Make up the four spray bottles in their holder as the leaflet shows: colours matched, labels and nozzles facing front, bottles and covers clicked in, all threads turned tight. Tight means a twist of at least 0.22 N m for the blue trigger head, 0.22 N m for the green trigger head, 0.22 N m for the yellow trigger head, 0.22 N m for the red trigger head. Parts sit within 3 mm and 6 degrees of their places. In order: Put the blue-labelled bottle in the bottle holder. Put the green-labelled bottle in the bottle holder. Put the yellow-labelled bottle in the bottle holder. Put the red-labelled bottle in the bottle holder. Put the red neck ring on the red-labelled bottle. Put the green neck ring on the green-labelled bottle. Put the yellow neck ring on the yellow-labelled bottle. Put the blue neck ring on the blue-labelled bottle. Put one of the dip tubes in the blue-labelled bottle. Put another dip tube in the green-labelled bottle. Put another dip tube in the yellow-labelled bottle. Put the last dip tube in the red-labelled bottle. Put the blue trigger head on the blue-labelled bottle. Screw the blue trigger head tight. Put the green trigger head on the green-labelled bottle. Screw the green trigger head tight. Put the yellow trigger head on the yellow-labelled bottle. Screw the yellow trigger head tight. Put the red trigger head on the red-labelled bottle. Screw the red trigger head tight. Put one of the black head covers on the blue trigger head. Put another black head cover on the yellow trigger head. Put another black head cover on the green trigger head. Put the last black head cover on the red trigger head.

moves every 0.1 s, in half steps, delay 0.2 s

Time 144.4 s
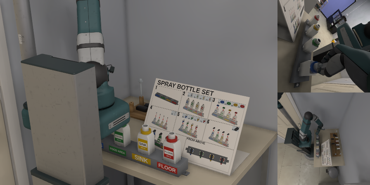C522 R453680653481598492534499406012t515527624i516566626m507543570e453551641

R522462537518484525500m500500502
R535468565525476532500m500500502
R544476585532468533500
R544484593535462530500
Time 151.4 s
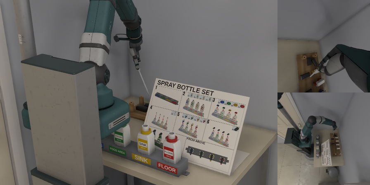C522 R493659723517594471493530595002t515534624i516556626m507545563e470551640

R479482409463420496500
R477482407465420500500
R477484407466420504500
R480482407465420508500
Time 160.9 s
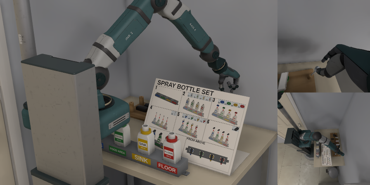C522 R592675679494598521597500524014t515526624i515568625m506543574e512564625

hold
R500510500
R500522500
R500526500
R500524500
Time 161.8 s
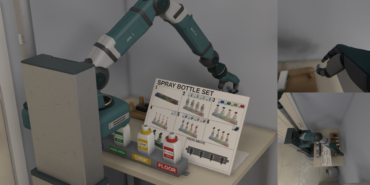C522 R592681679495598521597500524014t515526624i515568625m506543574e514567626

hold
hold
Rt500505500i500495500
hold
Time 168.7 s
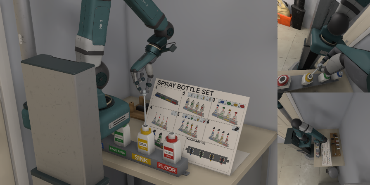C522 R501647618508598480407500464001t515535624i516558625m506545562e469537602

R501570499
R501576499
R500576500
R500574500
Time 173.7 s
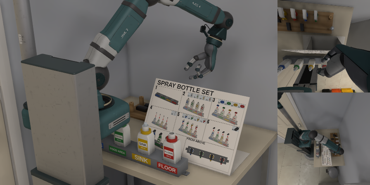C522 R548640645412543480546589492014t515526624i515567626m507543574e507557618

R539510517458580483500
R537514519458578483500
R536518517457578484500
R535522519457576484500
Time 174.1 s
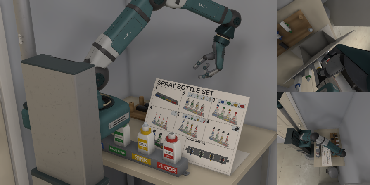C522 R557642650418554518535573442014t515526624i515567626m507543574e512561619

R533528520457574484500
R532534522456572483500
R530540520454572485500
R530546520454570485500
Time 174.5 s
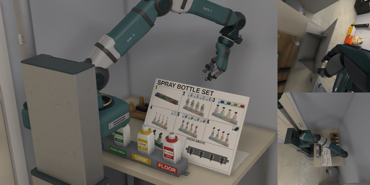C522 R566647655441571538500547412014t515526624i515567626m507543574e517567622

R529552522456566483500
R525556520456562483500
R520556516460556484500
R517552514464548486500
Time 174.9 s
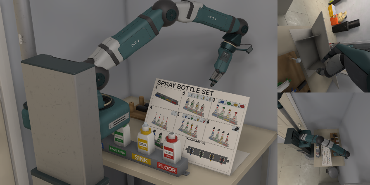C522 R574657659469589534458519411014t515526624i515567626m507543574e522579628

R515548511471540487500
R509542508477532489500
R506534505483524492500
R503526503489516495500
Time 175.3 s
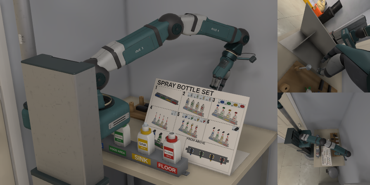C522 R578669661488598516430503429014t515526624i515567626m507543574e527592633

R501518501
R500512500
hold
hold
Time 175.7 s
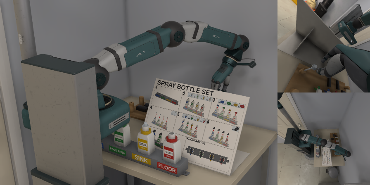C522 R579675662493599508421500438014t515526624i515567626m507543574e528599635

hold
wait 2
R500510500
R500522500
R500526500
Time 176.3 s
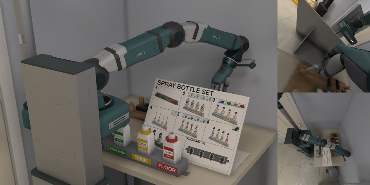C522 R579675662493599508421500438014t515526624i515567626m507543574e528599635

R499524499
R499518499
R500516500
R500512500
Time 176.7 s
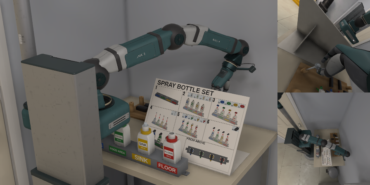C522 R579680662493599508421500438014t515526624i515567626m507543574e529601635

R500508500
hold
Rt500505500i500493500
hold
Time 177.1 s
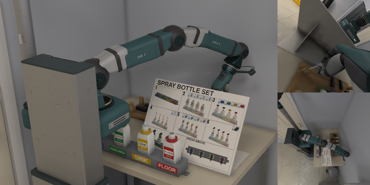C522 R579683662493599508421500438014t515526624i515567626m507543574e529603635

Rt500505500i500493500
Rt500505500i501492499
Rt500505500i501493500
Rt500505500i501493500
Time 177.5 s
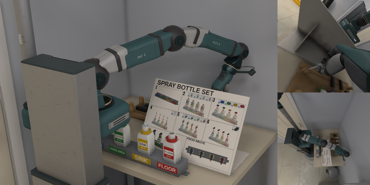C522 R579683662493599508421500438006t515531624i515561626m507543574e529603635

Rt500503499i500497499
Rt501506498i501493497m500500498
Rt501508497i501491496m500500497
Rt501510497i501494497m500500497
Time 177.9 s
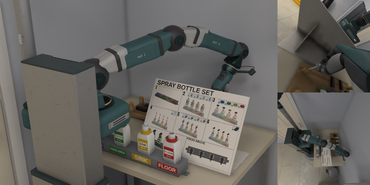C522 R579682662493599508421500438002t515533625i516557627m507543574e529603635

Rt501510497i501497497m500500497
Rm500500497
Rt502510497m500500497
R500496500t501508498i501494497m500500497
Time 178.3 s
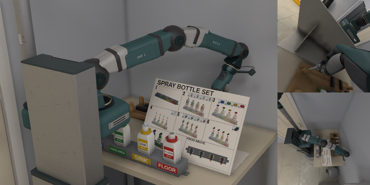C522 R579683662493599508421500438001t515532625i516553626m507543570e529603635

R500480500
R500460500t501506498m500500497
R500444500
R500438500
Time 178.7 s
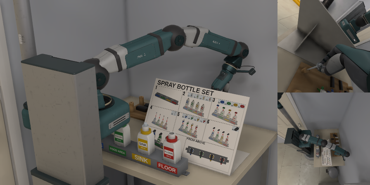C522 R579681662493599508421500438001t515534624i516556625m507544567e529602635

R497438497501500496500m500501498
R494440492505500491500
R481422477509502484500
R469404460513504477500
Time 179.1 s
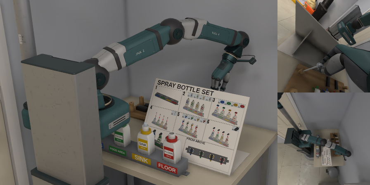C522 R579669662495599509421501438002t515533624i516556625m507544565e527594634

R459390448516506471500
R451386441516506471500
R448386435515506473500
R447390431513508474500
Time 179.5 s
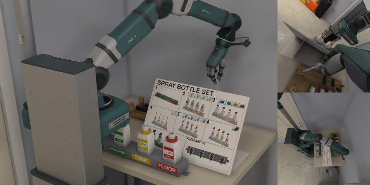C522 R574650655511598518422520441002t515533624i516556625m507545564e514566624

R444398425513510474500
R438408420511512477500
R432428414507514484500
R429454412503516494500
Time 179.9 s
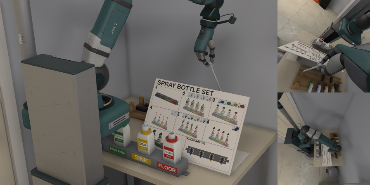C522 R563627640533591527425542449002t515533624i516556625m507545564e488543608

R429488415496518507500
R431518419492518520500
R437540430491516530500
R444552442490514534500
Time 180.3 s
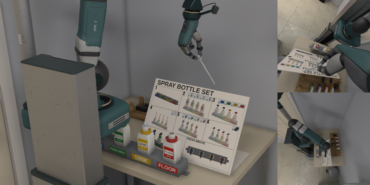C522 R548617622541587525423549459002t515533624i516556625m507545564e465537596

R452556455490514534500
R458554463490512534500
R462550470493510531500
R469546474494508527500
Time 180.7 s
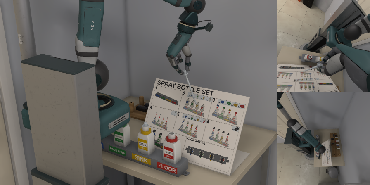C522 R536627608524596517411529466002t515533624i516556625m507545564e466537595

R475540480495508523500
R480534484496506519500
R485530489498504514500
R490524493498502511500
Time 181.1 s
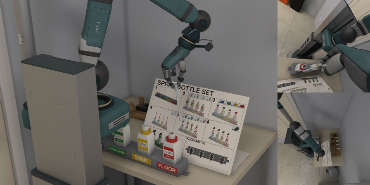C522 R528637602505599512405509471002t515533624i516556625m507545564e475538596

R494518497
R499510501
R500504500
hold
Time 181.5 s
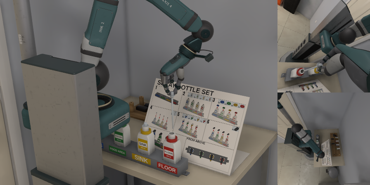C522 R525642600497599510404500473002t515533624i516556625m507545564e480539596

R500500500
hold
hold
hold
hold
